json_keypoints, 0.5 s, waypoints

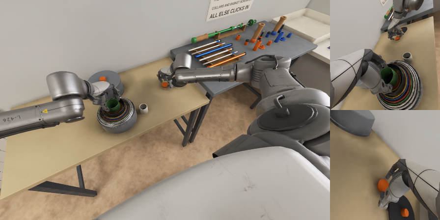R 668 -328 12, 0 0 -100, 96 28 0, 28, tips 15 20 122, 16 82 124, 7 47 81, -11 43 71. L 568 -3 130, -1 -1 -100, -69 72 0, 52, tips 13 -16 134, 26 -84 135, 7 -85 136, -11 -46 60. Base. Camera 120 -36 625, 50 -27 -82, -47 -88 0
{"right": {"points": [667.7, -327.8, 131.9, 644.6, -334.7, 11.9, 691.0, -321.4, 11.9], "thumb": [14.7, 20.1, 122.3], "index": [16.4, 81.8, 123.8], "middle": [6.7, 47.2, 80.6], "ring": [-10.8, 43.5, 71.4]}, "left": {"points": [569.2, -2.4, 250.0, 542.6, 23.0, 130.2, 592.8, -29.3, 129.9], "thumb": [12.9, -15.7, 134.1], "index": [25.8, -84.1, 135.2], "middle": [6.8, -84.6, 135.7], "ring": [-10.8, -46.3, 60.1]}, "base": [0.0, 0.0, 0.000]}

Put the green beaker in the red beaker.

{"right": {"points": [667.6, -328.9, 131.1, 649.9, -333.8, 11.1, 685.6, -323.2, 11.1], "thumb": [15.7, 28.9, 122.3], "index": [17.4, 72.9, 123.8], "middle": [6.7, 46.8, 80.5], "ring": [-10.6, 43.9, 70.2]}, "left": {"points": [569.1, -3.2, 249.4, 547.3, 17.7, 129.6, 587.9, -24.6, 129.2], "thumb": [13.8, -27.8, 132.2], "index": [24.8, -78.1, 135.0], "middle": [6.8, -78.6, 134.6]}, "base": [0.0, -0.5, -0.001]}
